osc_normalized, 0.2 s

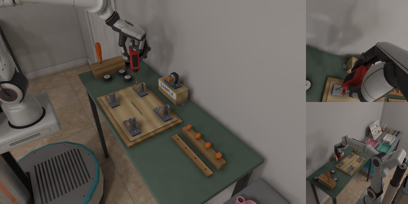R 603 -157 200, -2 -1 -100, 94 -35 -2, 36, tips 21 37 176, 33 94 178, 8 95 178, -15 61 80, -31 59 72. Base. Camera 202 -1008 665, 39 68 -62, 85 -52 -3

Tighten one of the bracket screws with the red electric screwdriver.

[0.000, 0.000, 0.000, 0.000, 0.000, 0.000, 0.69, 0.000, 0.000, 0.000, 0.000, 0.000, 0.000, 0.000, 0.000, 0.000, 0.000, 0.000, 0.000, 0.000, 0.000, 0.000, 0.000, 0.000, 0.000]
